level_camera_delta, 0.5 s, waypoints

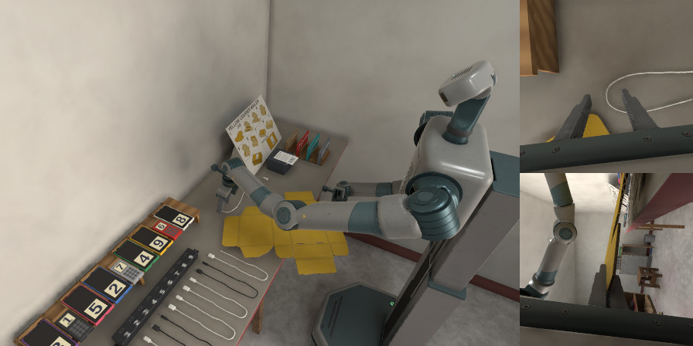R 335 1056 968, -48 -16 -86, 1 98 -19, 3. L -147 1054 1016, -22 97 10, 38 -1 92, 60. Base. Camera 1096, 1 64 77, 100 -2 0

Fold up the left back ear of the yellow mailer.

R500500499500500500497 L524438418527504481500 B500500500
